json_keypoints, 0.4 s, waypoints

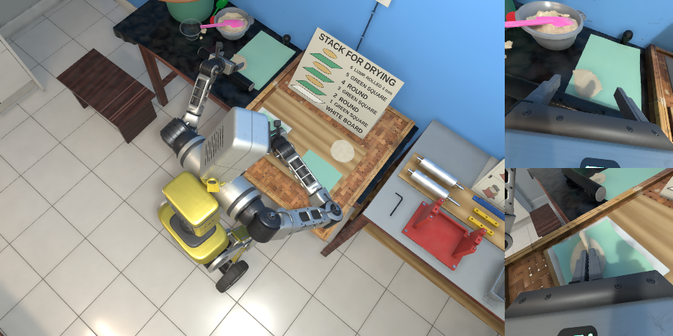R 390 113 62, 24 79 -56, 96 -28 1, 3. L 524 464 88, 79 22 -57, 26 -96 0, 100. Base. Camera -215 -386 1471, 29 26 -92, 73 -68 4
{"right": {"points": [361.2, 17.9, 128.7, 379.0, 116.6, 61.7, 401.2, 110.0, 62.0]}, "left": {"points": [428.3, 438.0, 155.9, 539.5, 406.2, 87.7, 507.9, 522.2, 88.3]}, "base": [0.0, 0.0, 0.000]}

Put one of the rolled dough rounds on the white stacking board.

{"right": {"points": [369.0, 16.3, 119.9, 388.3, 114.0, 52.1, 407.4, 108.3, 52.4]}, "left": {"points": [428.6, 438.0, 155.7, 539.7, 406.3, 87.5, 508.2, 522.2, 88.1]}, "base": [-0.1, 0.0, 0.000]}
